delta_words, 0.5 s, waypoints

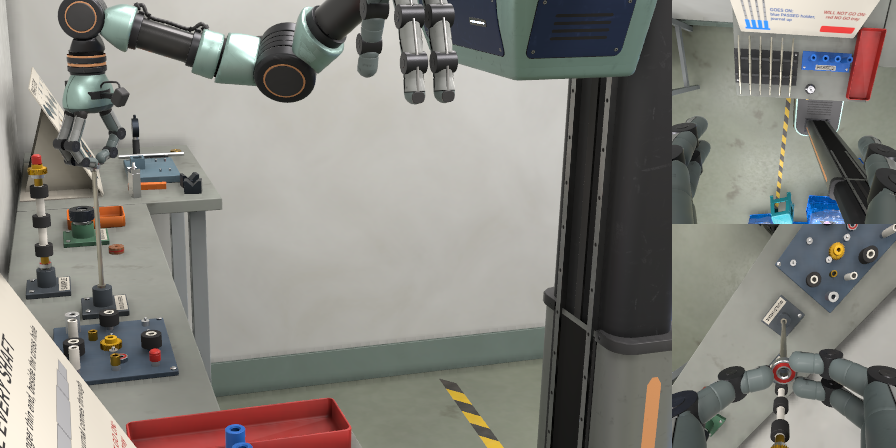R -383 341 1506, 0 100 0, -54 0 -84, 13, tips 0 -17 130, 12 12 131, -12 14 131. L 48 97 776, 0 100 0, -27 0 96, 126, tips 0 75 145, 12 -74 147, -12 -74 147. Base. Camera 1436, 0 28 96, 100 0 0

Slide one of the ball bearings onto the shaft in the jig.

R right 2 down 10 close 13t500504498i500497499m500497498 L right 0 tipaway 0 B500500500
